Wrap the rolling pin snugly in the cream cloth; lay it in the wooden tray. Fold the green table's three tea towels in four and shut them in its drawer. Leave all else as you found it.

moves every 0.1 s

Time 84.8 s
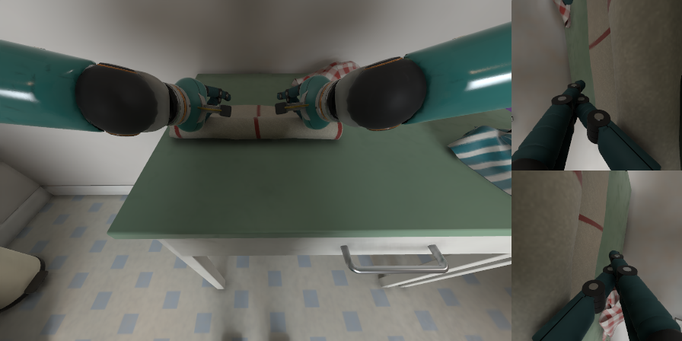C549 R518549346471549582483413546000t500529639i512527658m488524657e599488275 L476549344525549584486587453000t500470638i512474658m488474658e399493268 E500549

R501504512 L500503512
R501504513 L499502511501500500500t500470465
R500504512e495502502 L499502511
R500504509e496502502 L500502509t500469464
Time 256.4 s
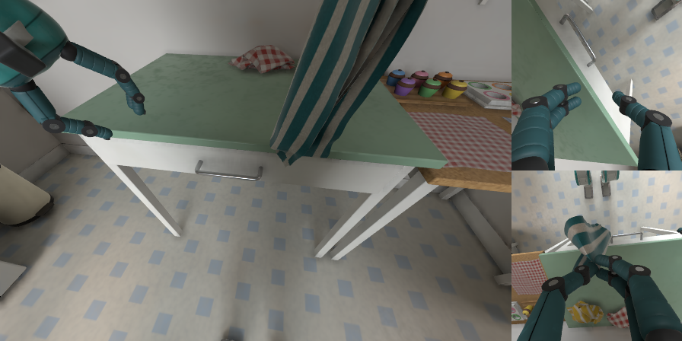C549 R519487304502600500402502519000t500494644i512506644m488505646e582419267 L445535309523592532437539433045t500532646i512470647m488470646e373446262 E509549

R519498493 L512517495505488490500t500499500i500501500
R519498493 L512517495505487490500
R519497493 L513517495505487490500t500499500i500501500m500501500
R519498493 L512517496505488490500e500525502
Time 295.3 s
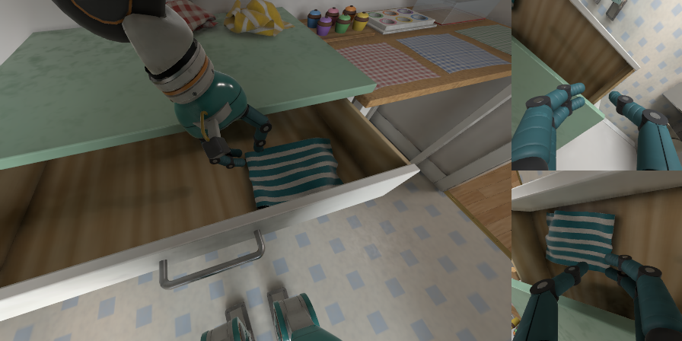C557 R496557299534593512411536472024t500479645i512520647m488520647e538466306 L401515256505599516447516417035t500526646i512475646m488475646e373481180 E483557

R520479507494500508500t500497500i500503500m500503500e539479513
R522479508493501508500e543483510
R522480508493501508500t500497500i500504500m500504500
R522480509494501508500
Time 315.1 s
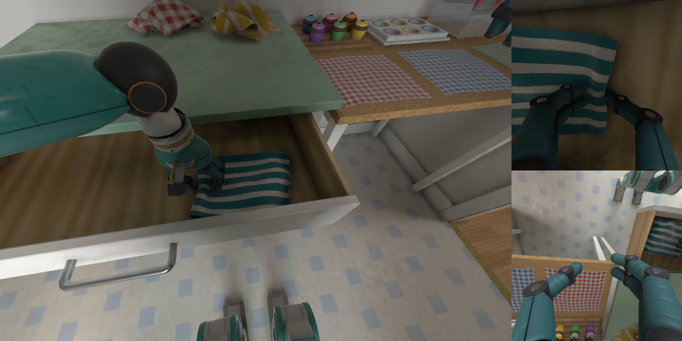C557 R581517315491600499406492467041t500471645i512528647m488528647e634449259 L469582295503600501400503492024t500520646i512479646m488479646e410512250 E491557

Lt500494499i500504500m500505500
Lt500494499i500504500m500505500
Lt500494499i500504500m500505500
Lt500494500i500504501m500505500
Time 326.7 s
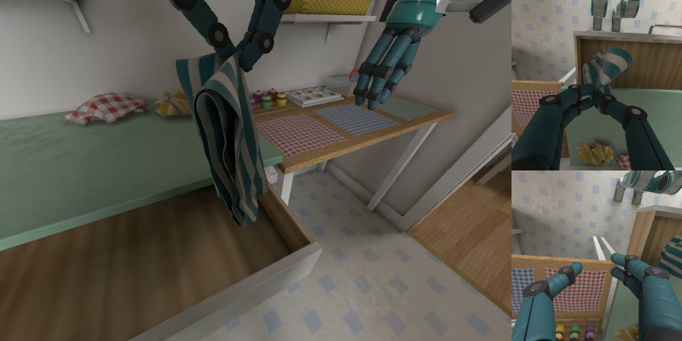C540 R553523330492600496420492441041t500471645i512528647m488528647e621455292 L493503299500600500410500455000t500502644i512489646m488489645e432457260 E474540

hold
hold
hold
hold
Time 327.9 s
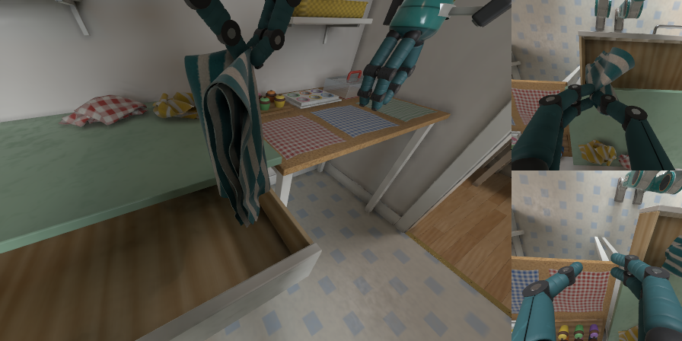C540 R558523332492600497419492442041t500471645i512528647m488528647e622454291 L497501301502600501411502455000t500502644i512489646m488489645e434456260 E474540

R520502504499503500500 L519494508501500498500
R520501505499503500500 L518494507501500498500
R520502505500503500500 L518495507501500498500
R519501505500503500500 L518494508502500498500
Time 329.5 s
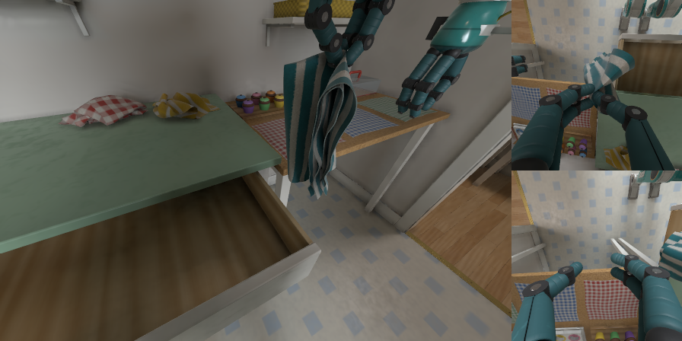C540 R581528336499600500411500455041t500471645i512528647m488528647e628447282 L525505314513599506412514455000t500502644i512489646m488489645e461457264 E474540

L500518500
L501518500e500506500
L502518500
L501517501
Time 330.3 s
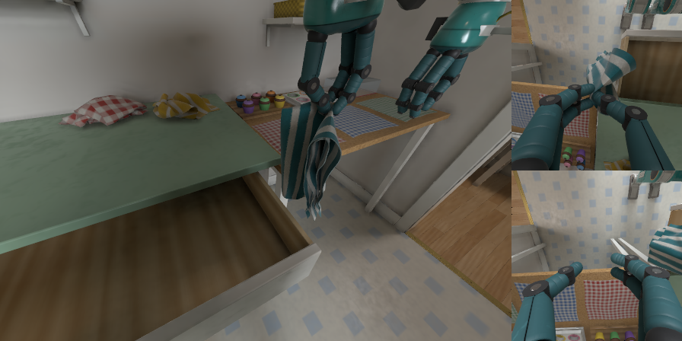C540 R581528336500600500411500455041t500471645i512528647m488528647e628448282 L526520314513599506412514455000t500502644i512489646m488489645e461466263 E474540

L498515499
L498514499
L498514499
L498514499
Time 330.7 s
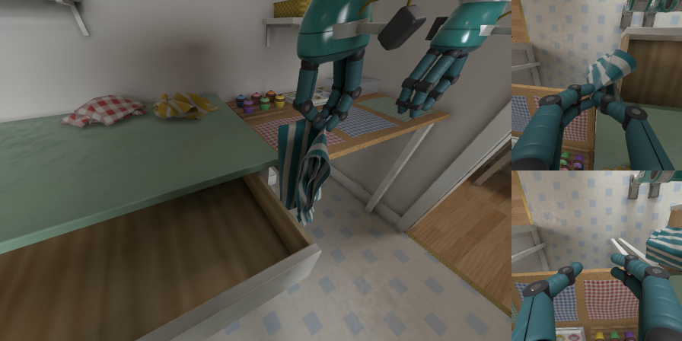C540 R581528336500600500411500455041t500471645i512528647m488528647e628448282 L525527314513599507412514455000t500502644i512489646m488489645e460470263 E474540

L498514499
L498515499500501500500
L498515499
L498514499
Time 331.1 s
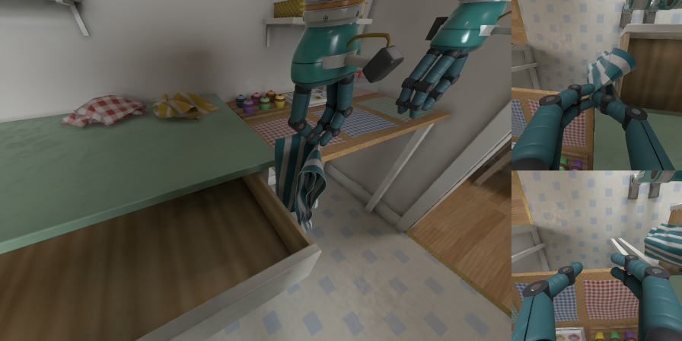C540 R581528336500600500411500455041t500471645i512528647m488528647e628448282 L524534313513599506412514456000t500502644i512489646m488489645e459473263 E474540

L498514499
L494512497501500499500
L490509495501500497500
L488508494501500496500
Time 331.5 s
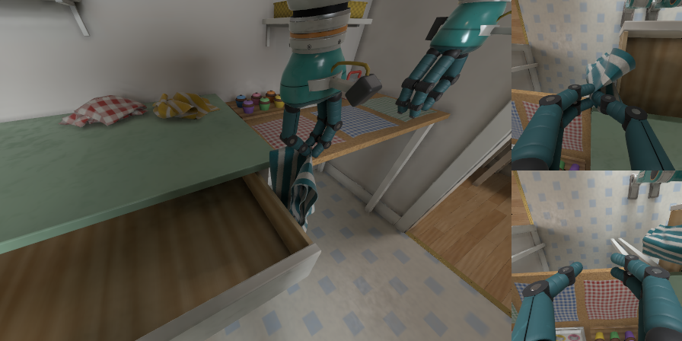C540 R581528336499600500411500455041t500471645i512528647m488528647e628448282 L521539312515599508412517456000t500502644i512489646m488489645e455477262 E474540

L489508494501500497500e478505498
L489509494501500497500
L489508495502500496500
L488508495502500496500
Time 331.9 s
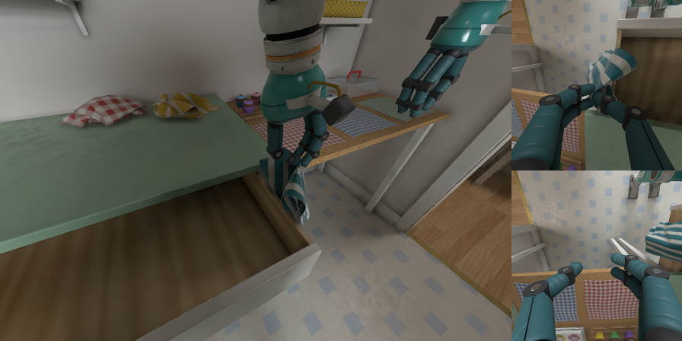C540 R581528336499600500411500455041t500471645i512528647m488528647e628447282 L516542309520597511413523456000t500502644i512489646m488489645e445480260 E474540

L488508495501500497500
L488509494501500497500
L489509494501500497500
L488509494501500497500
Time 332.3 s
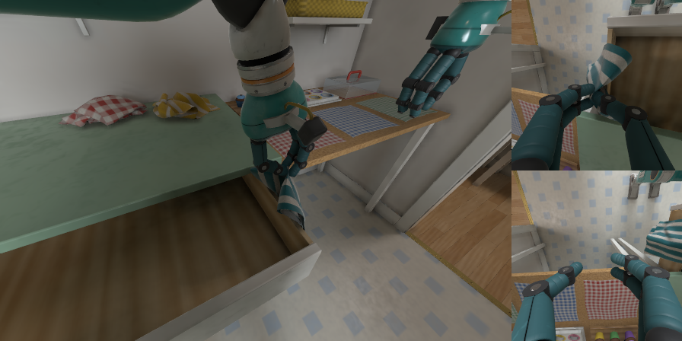C540 R581528336499600500411500455041t500471645i512528647m488528647e628447282 L511546307525596512414528457000t500502644i512489646m488489645e437484258 E474540

L487508494502500496500
L486508493502500496500
L486509493501500496500
L487509494501500497500
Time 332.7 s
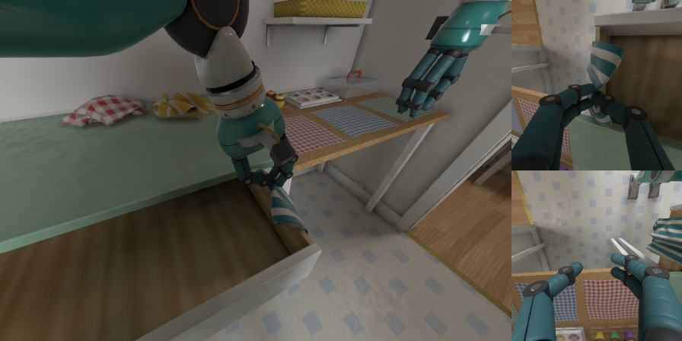C540 R581528336499600500411500455041t500471645i512528647m488528647e628447282 L505550304530594515416534457000t500502644i512489646m488489645e428488253 E474540

L487509494502500497500
L487508493502500496500
L487508493501500496500
L487509494501500497500
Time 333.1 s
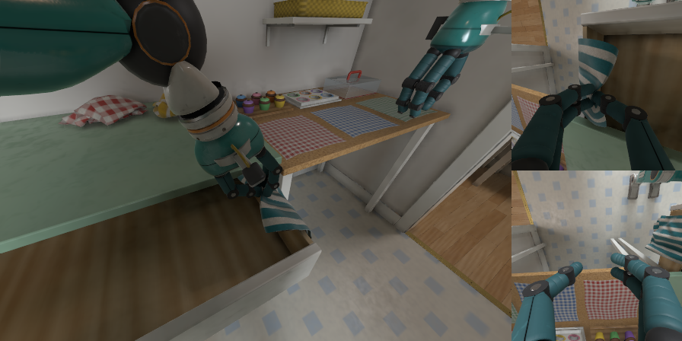C540 R581528336499600500411500455041t500471645i512528647m488528647e628447282 L500553301535592518418539458000t500502644i512489646m488489645e420492248 E474540

L486509494502500497500
L486509493502500496500
L486509493501500496500
L487508494501501496500
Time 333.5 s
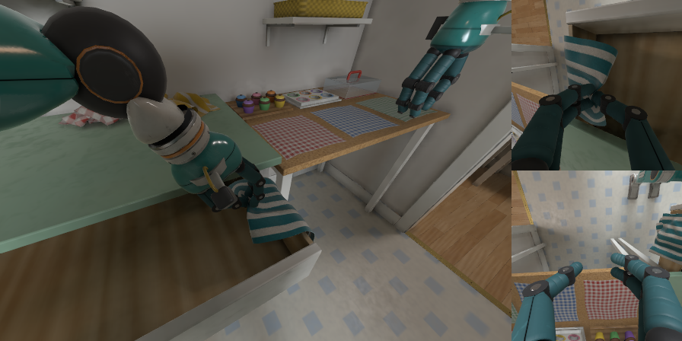C540 R581528336499600500411500455041t500471645i512528647m488528647e628447282 L494557298540590520420545459000t500502644i512489646m488489645e413496242 E474540

L488508494502501497500
L493505496501500498500
hold
L499500500
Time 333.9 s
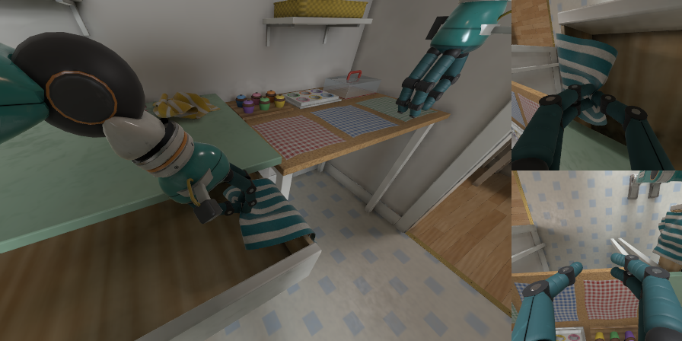C540 R581528336499600500411500455041t500471645i512528647m488528647e628447282 L491559297542588521421547460000t500502644i512489646m488489645e410498238 E474540

hold
hold
hold
E501502
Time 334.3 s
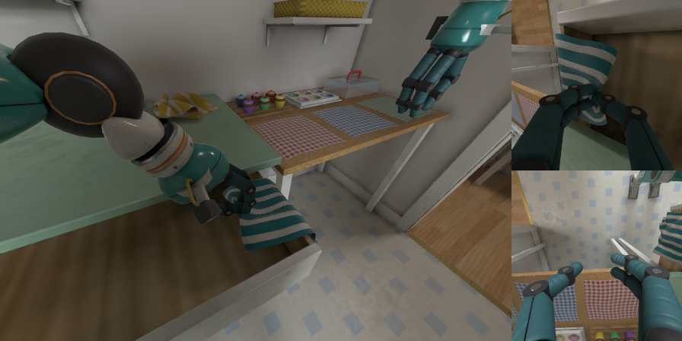C540 R581528336500600500411500455041t500471645i512528647m488528647e628447282 L491559297542588521421547460000t500502644i512489646m488489645e410498238 E474540

E509518
E522542
E532563
E532564
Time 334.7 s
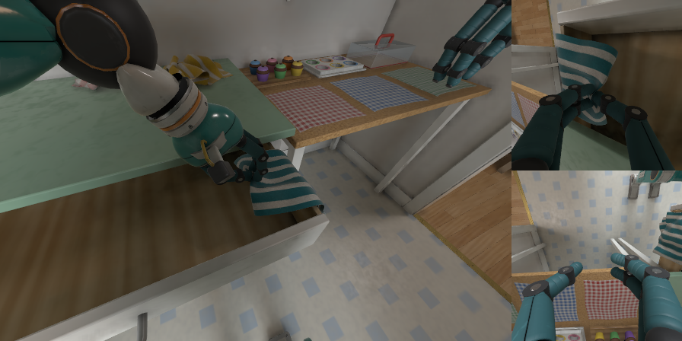C548 R588525332500600500408500462041t500471645i512528647m488528647e631444274 L496556299544588518419547466000t500502644i512489646m488489645e411495246 E478548

E522545
hold
hold
hold
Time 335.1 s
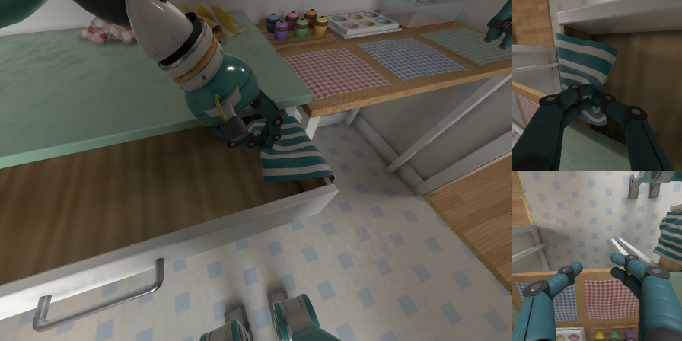C557 R596522328500600500405500469041t500471645i512528647m488528647e635441267 L501553302545588514416547472000t500502644i512489646m488489645e412492256 E483557

hold
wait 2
L494504498501500499500
L488507497501500498500
L486508495500500498500
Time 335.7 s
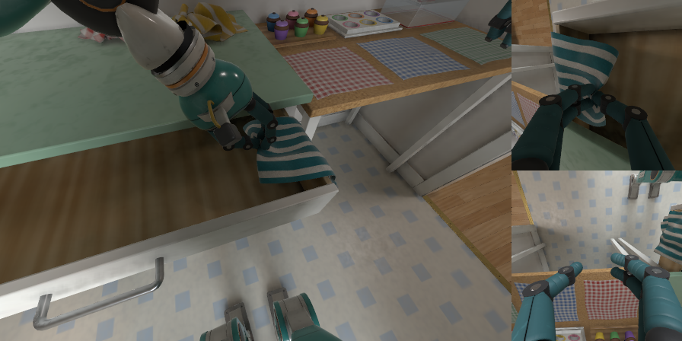C557 R596522327499600500405500469041t500471645i512528647m488528647e634441267 L499555301546588515417548473000t500502644i512489646m488489645e410493254 E483557

L486508496501500498500
L486509496501500498500
L486508496500500498500e488500490
L486508495500500498500
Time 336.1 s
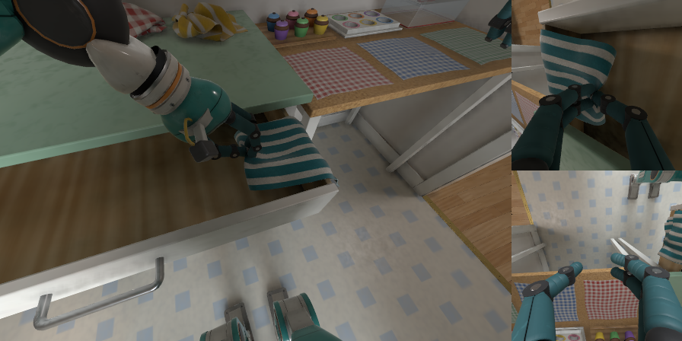C557 R596522327499600500405500469041t500471645i512528647m488528647e635441267 L493558299549586516418551473000t500502644i512489646m488489645e404494249 E483557

L487508495501500498500
L487509495501500497500
L486508496
L486508496500500498500
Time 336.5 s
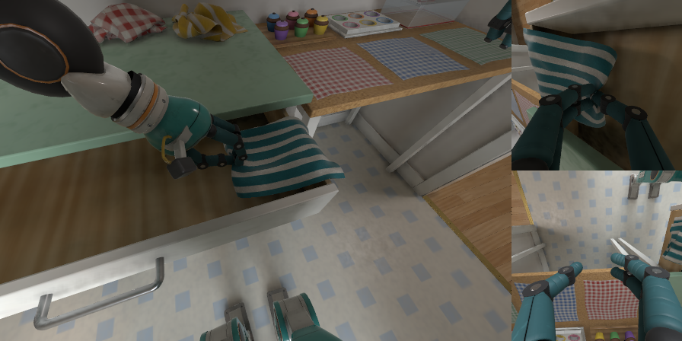C557 R596522327500600500405500469041t500471645i512528647m488528647e635441267 L487562297551584517420554474000t500502644i512489646m488489645e400495243 E483557

L487509495500500498500
L486509496501500498500
L486508496501500498500
L486508496501500498500
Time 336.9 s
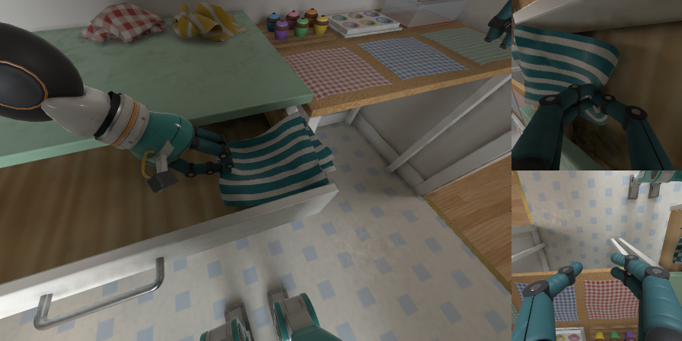C557 R596522327499600500405500469041t500471645i512528647m488528647e635441267 L481566295554582518422557474000t500502644i512489646m488489645e396496238 E483557

L487508496500500498500
L488507496500500498500
L489506496501500498500
L490506497
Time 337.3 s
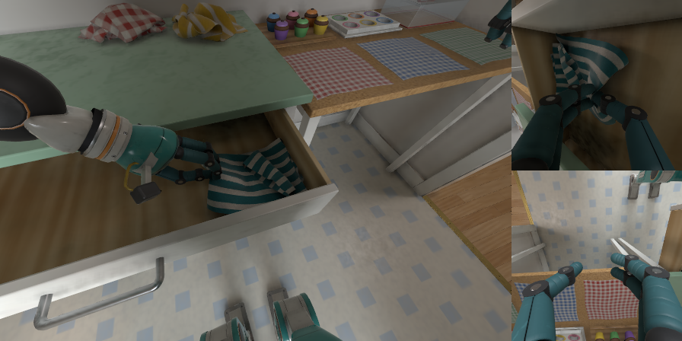C557 R596522327499600500405500469041t500471645i512528647m488528647e635441267 L476569293556580519424560475000t500502644i512489646m488489645e393497233 E483557

L490506497500500499500
L490506497500500498500
L490506497
L489506497500500499500
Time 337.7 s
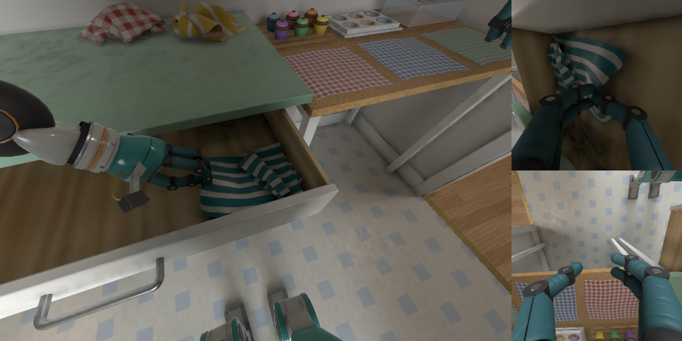C557 R596522327500600500405500469041t500471645i512528647m488528647e635441267 L471571292558579519425561475000t500502644i512489646m488489645e391498230 E483557

L490505497
L490506496501500499500
L490506497501500498500
L490506497
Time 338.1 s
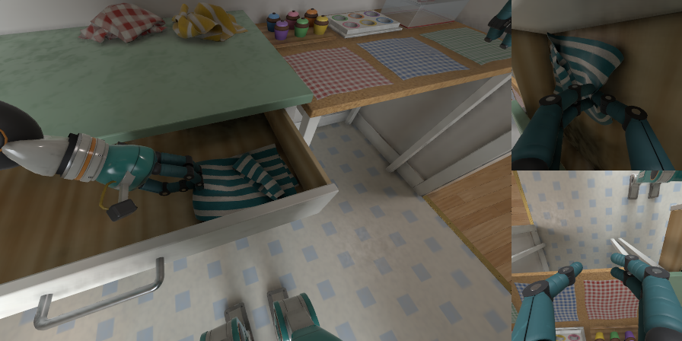C557 R596522327500600500405500469041t500471645i512528647m488528647e635441267 L467574290560578520426563476000t500502644i512489646m488489645e389498227 E483557

L490506497500500499500
L490506496500500499500
L490506497500500499500
L491505497
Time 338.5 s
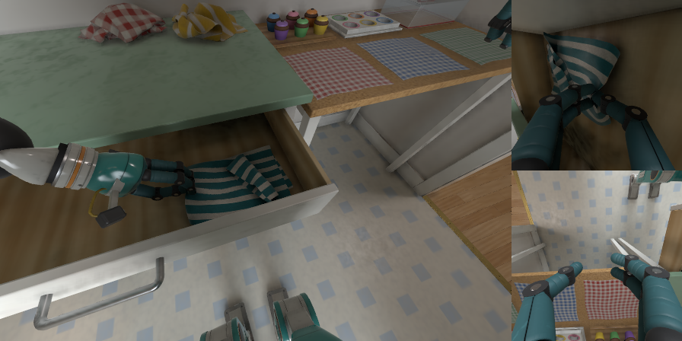C557 R596522327500600500405500469041t500471645i512528647m488528647e635441267 L463576289561577520427564476000t500502644i512489646m488489645e388499223 E483557

L493504498
L494503498
L493504498
L493504498
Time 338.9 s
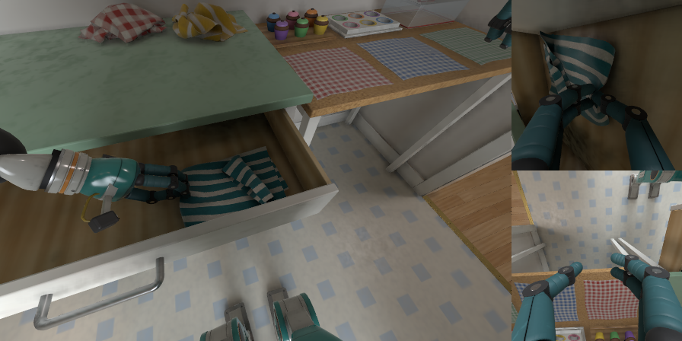C557 R596522327500600500405500469041t500471645i512528647m488528647e635441267 L459578288561577520427564476000t500502644i512489646m488489645e387500221 E483557

L493504498
L493504498
L494504498
L496502498
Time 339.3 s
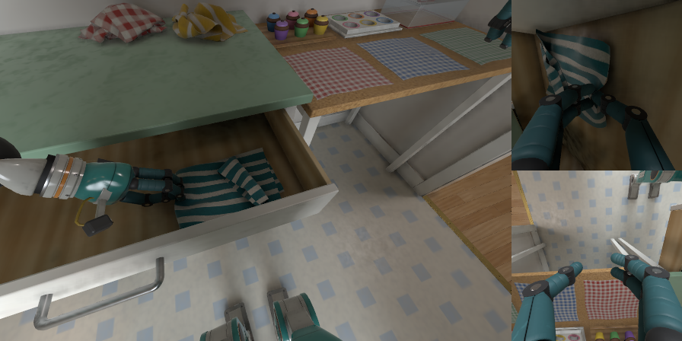C557 R596522327500600500405500469041t500471645i512528647m488528647e635441267 L457580287561577520427564476000t500502644i512489646m488489645e387500220 E483557

hold
hold
hold
R485502496500505500500
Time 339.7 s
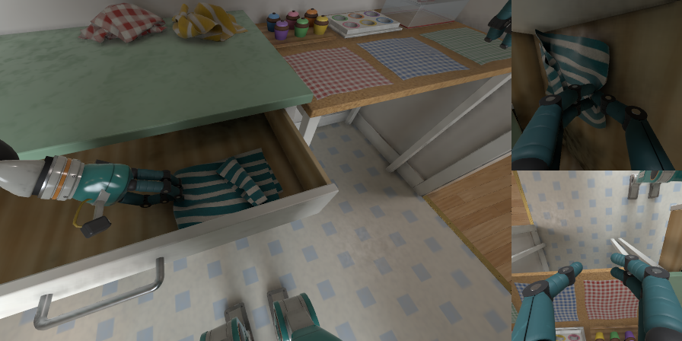C557 R595522327500600500405500470041t500471645i512528647m488528647e634441267 L456580287561577520427564476000t500502644i512489646m488489645e386500219 E483557

R469505492500510500500
R462506491500511500500
R462506491500511500500t500499500i500501500m500501500e493511516
R464506491500511500500e491510517
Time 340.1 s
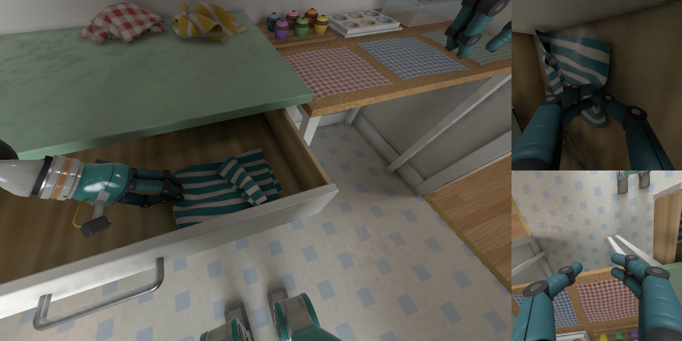C557 R579524323500600500401500486041t500470645i512529647m488529647e632446272 L456580287561577520427564475000t500502644i512489646m488489645e386500219 E483557

R464506491500511500500
R463504491500512500500
R463508490499512500500t500499500
R463506491500511500500
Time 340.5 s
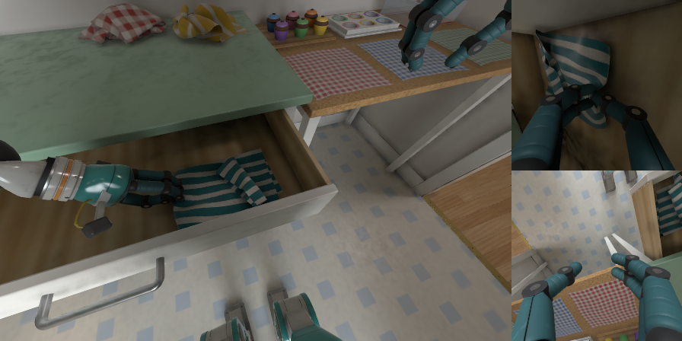C557 R563527319500600500400500504043t500470645i512529647m488529647e627453281 L456580287561577520427564476000t500502644i512489646m488489645e387500219 E483557

R464505491500511501500i500501500m500501500
R464505490500512501500
R464506490500512500500
R467508491500511500500
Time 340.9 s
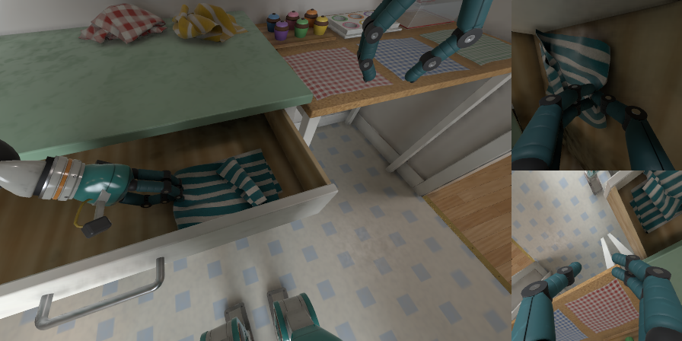C557 R547530314500600500402500521044t500469645i512530647m488530647e619461290 L456580287561577520427564476000t500502644i512489646m488489645e387500219 E483557

R469508491500511500500
R471508491500511500500
R472509491500511500500
R471509491500511501500
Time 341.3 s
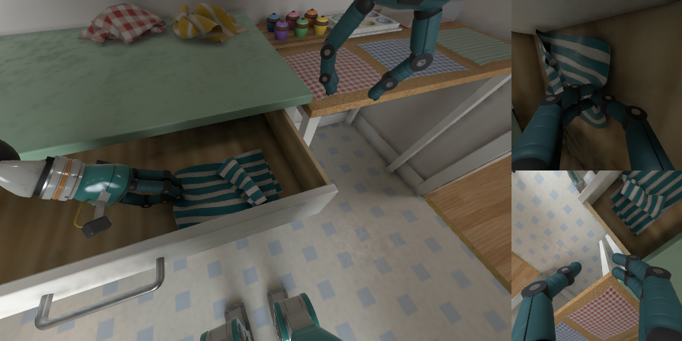C557 R534534310500600500407500537044t500469645i512530647m488530647e609468296 L456580287561577520427564476000t500502644i512489646m488489645e387500219 E483557

R471509491500511500500
R471509491500511500500
R471509491500511500500
R472509491500511500500
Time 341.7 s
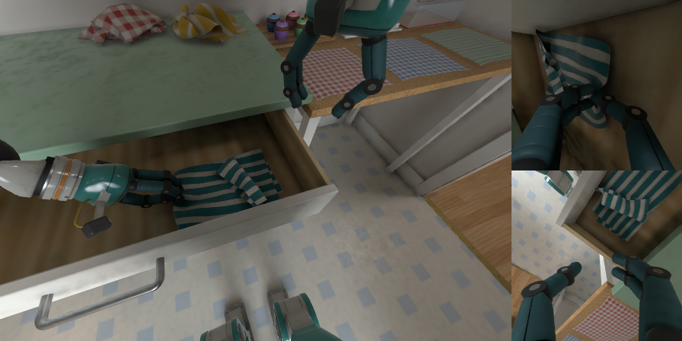C557 R522538306500600500415500553044t500469645i512530647m488530647e598475302 L456580287561577520427564476000t500502644i512489646m488489645e387500219 E483557

R471509491500511501500e473511510
R471508491500511501500
R471509491500511500500
R471508491500511500500
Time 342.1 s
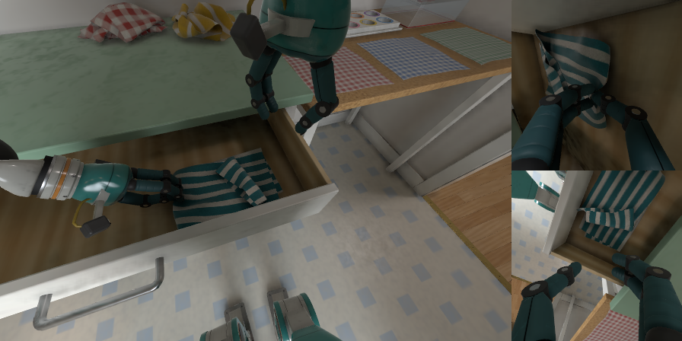C557 R509541302500600500425500566044t500469645i512530647m488530647e585480305 L456580287561577520427564476000t500502644i512489646m488489645e386500219 E483557

R471509491500511500500
R472509491500511500500
R472509491500511500500
R472509491500511500500
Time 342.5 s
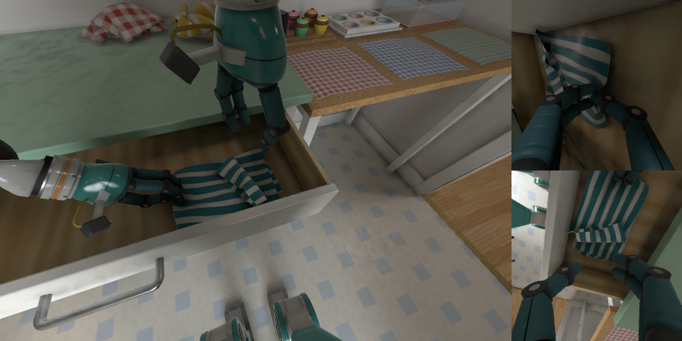C557 R496545298500600500438501578044t500469645i512530647m488530647e572486306 L456580287561577520427564476000t500502644i512489646m488489645e386500219 E483557

R472509491500510501500
R479512493501506501500
R486516496
R489518497
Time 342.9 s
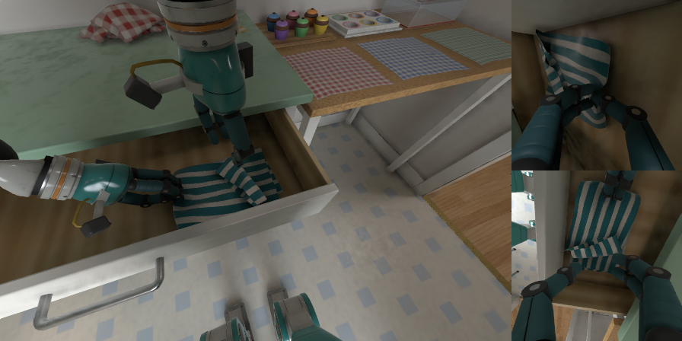C557 R488551295500600500444500583044t500469645i512530647m488530647e563490304 L456580287561577520427564476000t500502644i512489646m488489645e386500219 E483557

R490518497
R490518497
R489518497500500500500
R489518496
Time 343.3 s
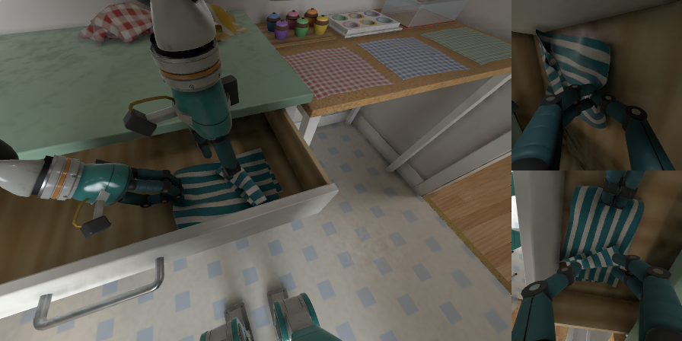C557 R483559293500600500444500583044t500469645i512530647m488530647e558495302 L456580287561577520427564476000t500502644i512489646m488489645e386500219 E483557

R490518496
R490518497
R490518497
R493515498
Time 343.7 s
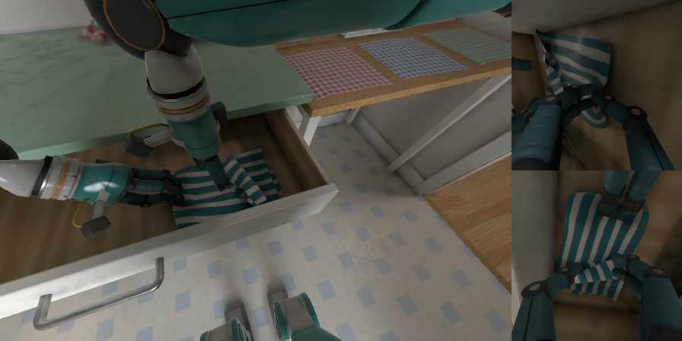C557 R479567292500600500444500583044t500469645i512530647m488530647e553499299 L456580287561577520427564476000t500502644i512489646m488489645e386500219 E483557

R497512499
R500512500
R499512499
R499511499
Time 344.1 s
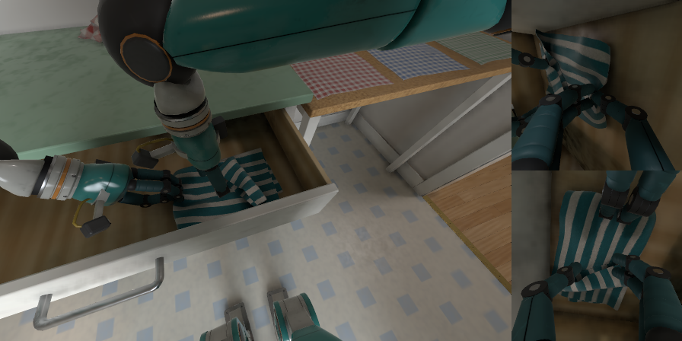C557 R478572292500600500444500583044t500469645i512530647m488530647e552501297 L456580287561577520427564476000t500502644i512489646m488489645e386500219 E483557

R499511500
R499511500e498501498
R500511500
R499511500
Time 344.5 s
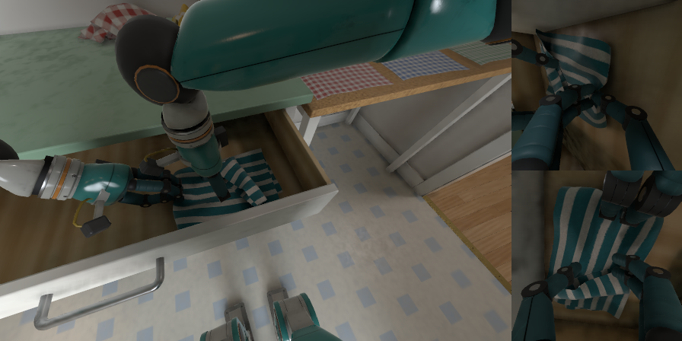C557 R478577292500600500444500583044t500469645i512530647m488530647e551503296 L456580287561577520427564476000t500502644i512489646m488489645e386500219 E483557

R499512499
hold
R500502500
hold
hold
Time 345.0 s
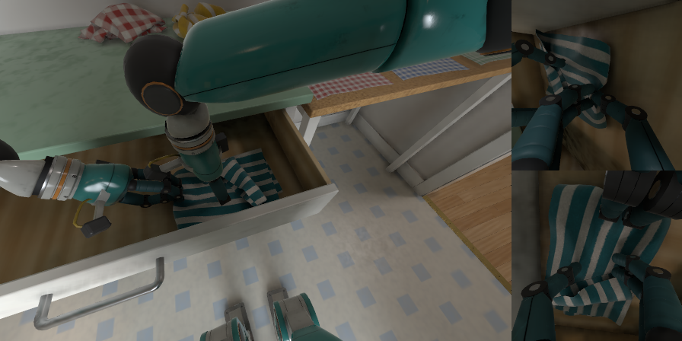C557 R478580291500600500444500583044t500469645i512530647m488530647e551504295 L456580287561577520427564476000t500502644i512489646m488489645e386500219 E483557

R505500501
R510500503
R512500503
R512500502
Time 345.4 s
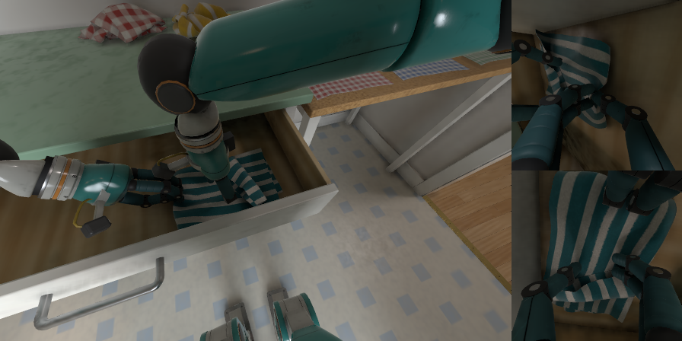C557 R481580292500600500444500583044t500469645i512530647m488530647e554504296 L456580287561577520427564476000t500502644i512489646m488489645e386500219 E483557

R512501502
R511501503
R511500503
R512500502
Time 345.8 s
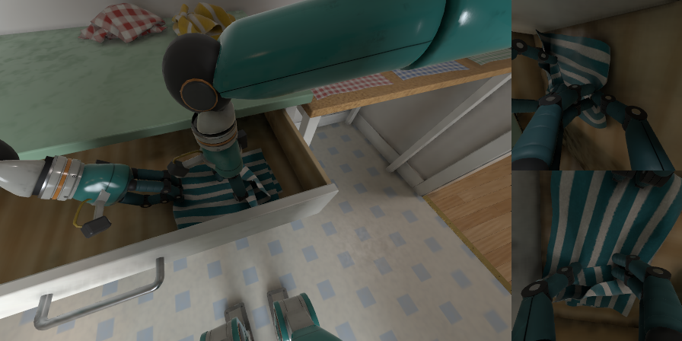C557 R486580294500600500444500583044t500469645i512530647m488530647e559504296 L456580287561577520427564476000t500502644i512489646m488489645e386500219 E483557

R512500503
R512500503
R512500503
R512501502
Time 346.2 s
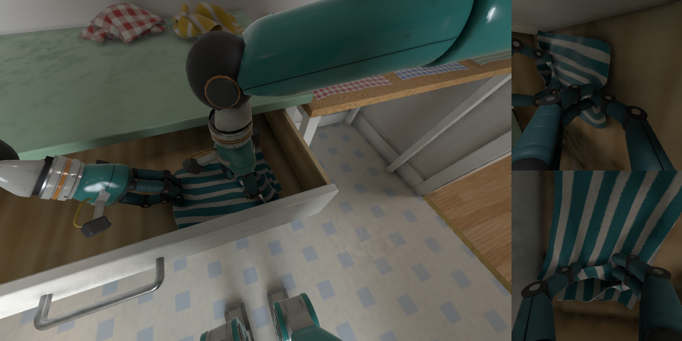C557 R491580295500600500444500583044t500469645i512530647m488530647e564503297 L456580287561577520427564476000t500502644i512489646m488489645e386500219 E483557

R511501502
R511501503
R512500504
R512500504
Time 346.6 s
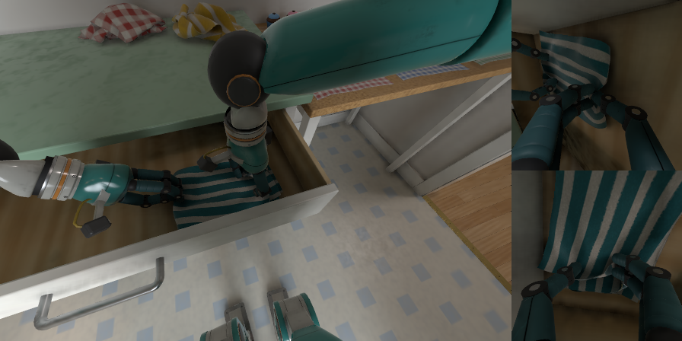C557 R496580296500600500444500583044t500469645i512530647m488530647e569503297 L456580287561577520427564476000t500502644i512489646m488489645e386500219 E483557

R511500504
R511500504
R511500504e510494503
R511500504
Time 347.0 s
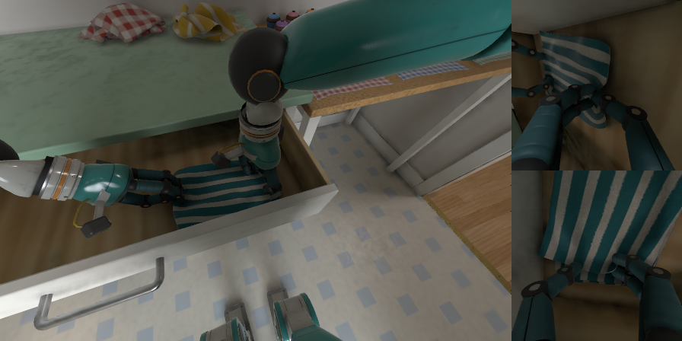C557 R501580298500600500444500583044t500469645i512530647m488530647e574501298 L456580287561577520427564476000t500502644i512489646m488489645e386500219 E483557

R512500505
R512500505
R511500504
R511500504
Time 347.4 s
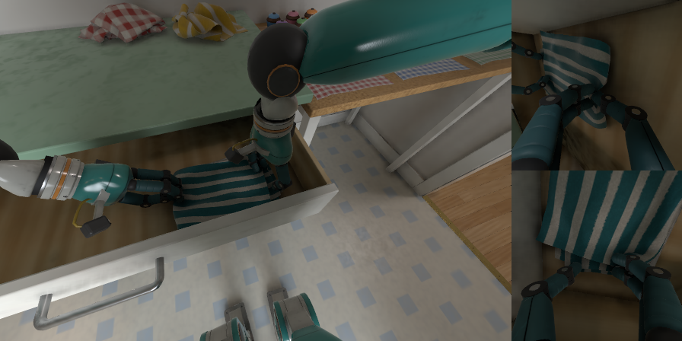C557 R506580300500600500444500583044t500469645i512530647m488530647e578500298 L456580287561577520427564476000t500502644i512489646m488489645e386500219 E483557

R512500504
R512500504
R511500504
R510499505
